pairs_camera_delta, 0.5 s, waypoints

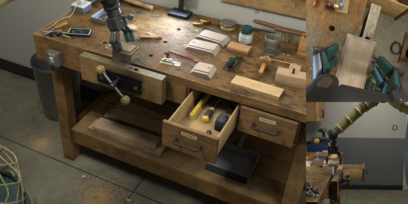R -134 -265 2096, 27 86 44, -48 51 -71, 96. Camera 2025, 1 -80 -59

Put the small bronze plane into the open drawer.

position x=+26 y=-31 z=-23 rotation rx=+0.0 ry=-0.8 rz=-0.6 grip=-7
